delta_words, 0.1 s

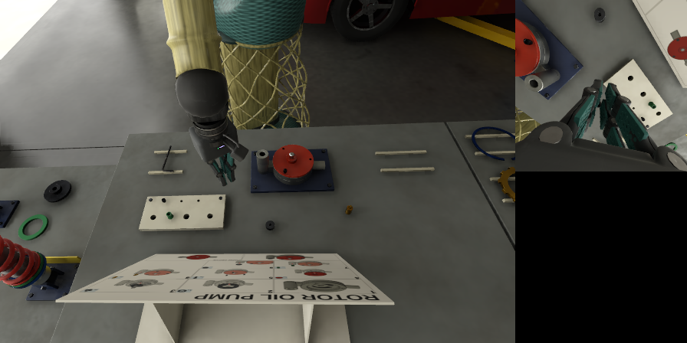R -109 519 377, -1 100 0, -85 -1 -52, 9. Base. Camera 632, -5 81 59, 100 6 0

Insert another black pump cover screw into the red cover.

R right 52 up 13 away 14 tipaway 0 close 9 B500500500
